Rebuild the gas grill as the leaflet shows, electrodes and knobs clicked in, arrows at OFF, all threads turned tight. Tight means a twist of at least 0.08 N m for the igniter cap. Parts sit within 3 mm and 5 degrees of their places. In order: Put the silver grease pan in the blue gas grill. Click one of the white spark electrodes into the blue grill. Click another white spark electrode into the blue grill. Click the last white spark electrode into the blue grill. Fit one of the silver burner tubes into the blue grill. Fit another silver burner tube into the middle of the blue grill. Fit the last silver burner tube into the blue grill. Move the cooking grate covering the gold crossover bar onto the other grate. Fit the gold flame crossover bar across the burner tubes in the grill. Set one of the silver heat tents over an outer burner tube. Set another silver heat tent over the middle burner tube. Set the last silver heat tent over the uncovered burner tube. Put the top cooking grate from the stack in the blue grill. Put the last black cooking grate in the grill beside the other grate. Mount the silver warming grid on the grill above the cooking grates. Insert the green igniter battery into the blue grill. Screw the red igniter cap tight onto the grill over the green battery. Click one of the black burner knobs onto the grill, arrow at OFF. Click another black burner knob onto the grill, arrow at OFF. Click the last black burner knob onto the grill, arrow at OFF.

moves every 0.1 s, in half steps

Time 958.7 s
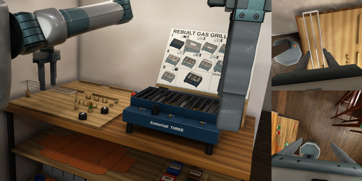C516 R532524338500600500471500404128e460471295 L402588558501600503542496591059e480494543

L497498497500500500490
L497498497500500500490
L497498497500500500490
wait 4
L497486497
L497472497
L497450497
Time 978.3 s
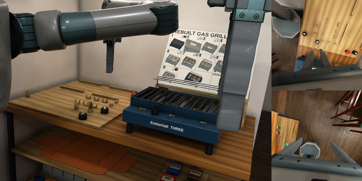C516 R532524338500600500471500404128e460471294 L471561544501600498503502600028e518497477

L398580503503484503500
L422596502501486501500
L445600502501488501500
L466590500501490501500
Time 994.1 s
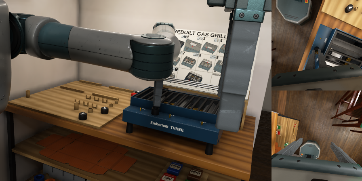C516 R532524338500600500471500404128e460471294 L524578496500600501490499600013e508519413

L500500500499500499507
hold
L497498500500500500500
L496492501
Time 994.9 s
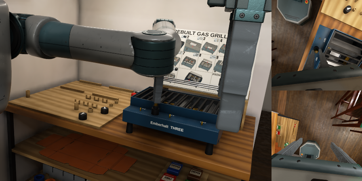C516 R532524338500600500471500404128e460471294 L524574497500600500490500600020e509516414

L482476586500496500500
L477490612500494500500
L474498626500492500500
L474500629500492500500
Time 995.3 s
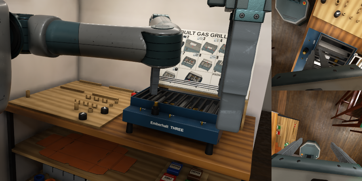C516 R532524338500600500471500404128e460471294 L520571514500600500487500599020e516514431

L474498629500492500500
L474498629500492500500
L472498627501492499500
L472498627501492499524
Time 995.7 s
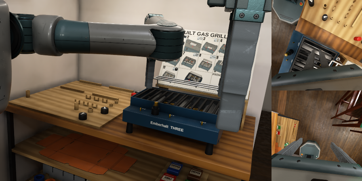C516 R532524338500600500471500404128e460471294 L517571537500600499482501598020e520513454

L472498627501490499500
L472498627501490499500
L472498627501490499500
L472498627503492500500
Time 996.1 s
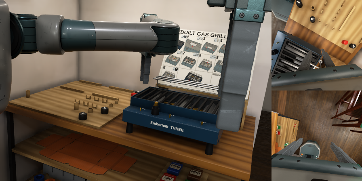C516 R532524338500600500471500404128e460471294 L513571559500600499477501597044e519512476

L472498627503492500500
L472498627501492499500
L474500626501490499500
L474510623501490499500
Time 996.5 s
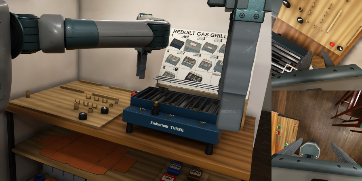C516 R532524338500600500471500404128e460471294 L508572582500600499472501596044e514511498

L474524620501492499500
L477546609501494499500
L482566589501494499500
L488578561503494497500
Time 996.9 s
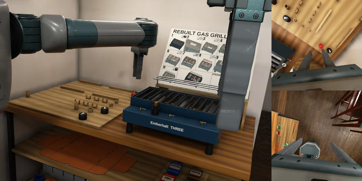C516 R532524338500600500471500404128e460471294 L505579601499600498467501595044e505514518

L492578534503494497500
L497566514
L499548504
L497530500
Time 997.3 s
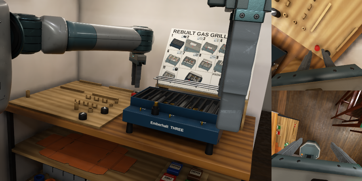C516 R532524338500600500471500404128e460471294 L504591606500600499465501594044e502520522

hold
hold
hold
hold
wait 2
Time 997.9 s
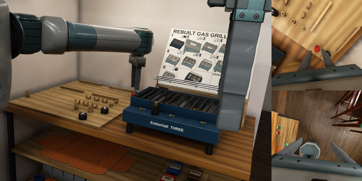C516 R532524338500600500471500404128e460471294 L504593606501600499465501594044e502521522

hold
L500496497
hold
hold
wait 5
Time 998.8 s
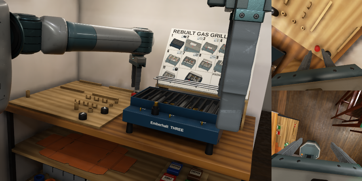C516 R532524338500600500471500404128e460471294 L504593606501600499465501594044e502521521

L494514500501500501500
L490532501
L490546501
L493548501
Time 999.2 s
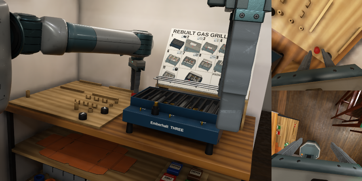C516 R532524338500600500471500404128e460471294 L503599606500600500465500594044e502523522

L496542499
L496532499
L497518497
hold
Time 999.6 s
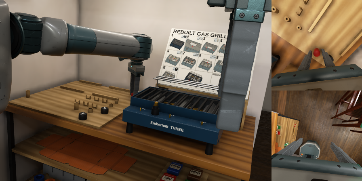C516 R532524338500600500471500404128e460471294 L503605606500600500465500594044e502527522

hold
L499498499500500500460
L499496499500500500460
L497496500500500500460
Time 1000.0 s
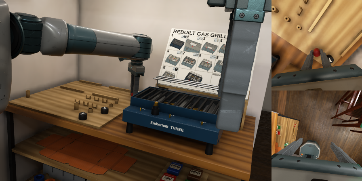C516 R532524338500600500471500404128e460471294 L503605606500600500465500594029e502527522

L497496500500500500490
L497498500500500500490
L499498499500500500490
hold
hold
L497496497
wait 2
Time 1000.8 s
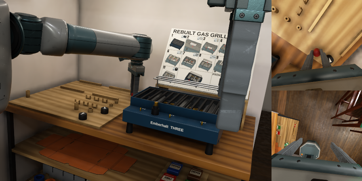C516 R532524338500600500471500404128e460471294 L503605606500600500465500594029e501527522

hold
L499478499
L497454497
L497422492500498500500
L496398479500494500500e517456480
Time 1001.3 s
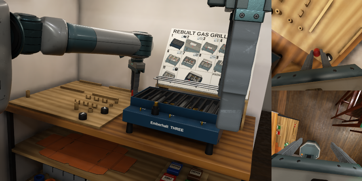C516 R532524338500600500471500404128e460471294 L503599606500600500465500594029e502523521

L496386462500494500500e527450462
L493386442500494500500e534452446
L491398421500494500500
L492410402500492500500
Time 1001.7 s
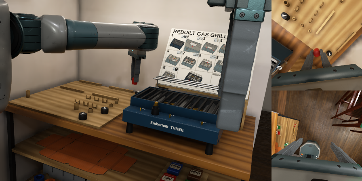C516 R532524338500600500471500404128e460471294 L502580597500600501461499592029e508514512

L492430388499492501500
L494446378499492501500
L495462371497492500500
L499474367497492500500
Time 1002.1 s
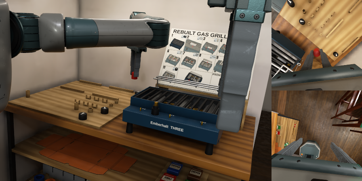C516 R532524338500600500471500404128e460471294 L502570578501600501457499590029e515509494

L502484364499492501500
L508492364497492503500
L513498364499492501500
L518500366497492500500
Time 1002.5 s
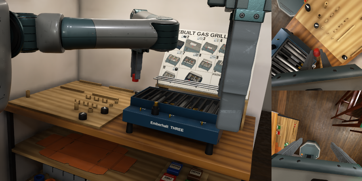C516 R532524338500600500471500404128e460471294 L503568555500600501452499588029e520509472

L525500367497492500500
L529500368497492500500
L536500370499492501500
L540500371499492501500
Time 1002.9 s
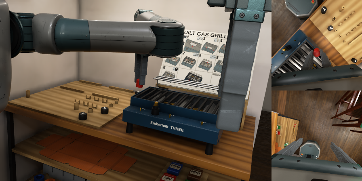C516 R532524338500600500471500404128e460471294 L508568532501600501448500585029e519511449

L545498372499492501500
L547498375497492500500
L550498381499494499500
L549500388499494499500
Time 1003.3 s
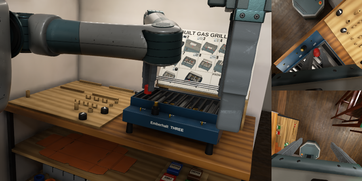C516 R532524338500600500471500404128e460471294 L517568510500600501444499583029e514513426

L543504405
L534508423497496500500
L520516455
L508522480
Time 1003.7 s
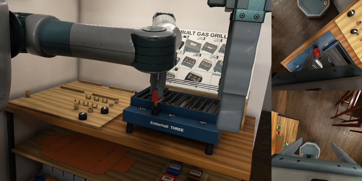C516 R532524338500600500471500404128e460471294 L523569496500600500442500581029e509515414

L501518496
hold
L497500500501500499500
hold
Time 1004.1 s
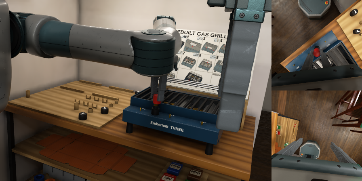C516 R532524338500600500471500404128e460471294 L524572495500600500442500581029e509516413

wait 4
L499500501
hold
hold
L497498503
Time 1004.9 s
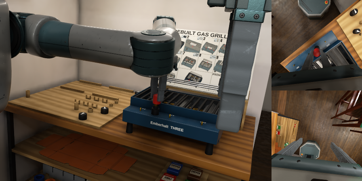C516 R532524338500600500471500404128e460471294 L524572495500600500442500581029e509517413

hold
hold
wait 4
L499500499
L499504499499500501500
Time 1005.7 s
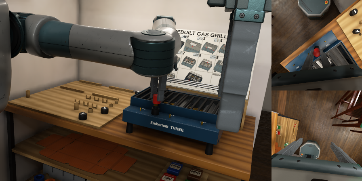C516 R532524338500600500471500404128e460471294 L523572496500600500442500581029e509517413

L499506499
L497508500
L497508500
L497508500
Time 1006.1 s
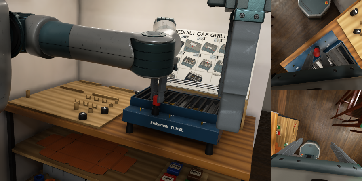C516 R532524338500600500471500404128e460471294 L523574495500600500442500581029e509518413

L497508500
L497510500
L497510500
L497498500
